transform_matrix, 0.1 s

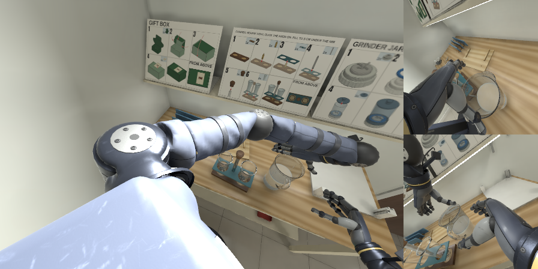R 544 -88 224, -4 93 -37, 100 4 0, 89, tips 15 -5 124, 21 99 125, 4 98 125, -12 99 122, -27 95 107. L 598 76 242, 0 0 -100, 9 -100 0, 96, tips 15 36 106, 21 -130 107, 4 -130 108, -12 -131 104, -31 -125 83. Base. Head 55 50. Camera 94 62 776, 37 53 -76, 82 -57 0
right matrix: -0.017 0.999 -0.039 0.544 0.365 0.043 0.930 -0.088 0.931 0.002 -0.366 0.224; gripper: 0.089; thumb: 0.015 -0.005 0.124; index: 0.021 0.099 0.125; middle: 0.004 0.098 0.125; ring: -0.012 0.099 0.122; little: -0.027 0.095 0.107
left matrix: 0.996 0.090 0.000 0.598 0.090 -0.996 -0.003 0.076 0.000 0.003 -1.000 0.242; gripper: 0.096; thumb: 0.015 0.036 0.106; index: 0.021 -0.130 0.107; middle: 0.004 -0.130 0.108; ring: -0.012 -0.131 0.104; little: -0.031 -0.125 0.083
base: 0.000 0.000 0.000
head: 0.963 0.871

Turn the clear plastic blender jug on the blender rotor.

right matrix: -0.018 0.999 -0.040 0.544 0.365 0.043 0.930 -0.087 0.931 0.002 -0.366 0.224; index: 0.021 0.098 0.125; middle: 0.004 0.099 0.125; ring: -0.012 0.098 0.122; little: -0.028 0.099 0.105
left matrix: 0.996 0.088 0.004 0.599 0.088 -0.996 -0.006 0.071 0.003 0.006 -1.000 0.242; thumb: 0.015 0.037 0.106; ring: -0.012 -0.130 0.105; little: -0.030 -0.125 0.083
head: 0.960 0.870
